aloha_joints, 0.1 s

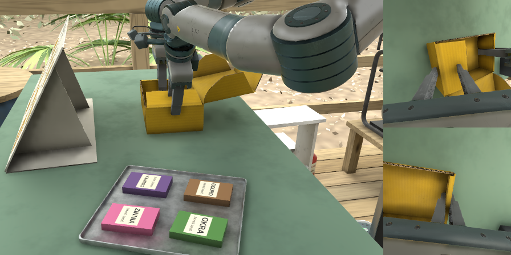R joints 64 13 -79 68 65 -85 35, 680 -55 24, 0 -1 -100, 32 -95 1, 9. L joints 54 44 -69 103 74 -63 70, 606 144 83, 16 -46 -87, 28 -83 48, 52. Torso joints 788. Base. Camera 440 1044 434, 12 -90 -42, -99 -14 1
[0.943, 0.773, -1.197, 1.803, 1.288, -1.102, 1.226, 0.41, 1.124, 0.228, -1.374, 1.187, 1.129, -1.491, 0.612, 0.07, 0.788, 0.000, 0.000, 0.000]

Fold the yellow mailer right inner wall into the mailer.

[1.009, 0.679, -1.275, 1.745, 1.214, -1.268, 1.311, 0.38, 1.115, 0.221, -1.376, 1.169, 1.130, -1.479, 0.603, 0.03, 0.787, 0.000, 0.000, -0.001]
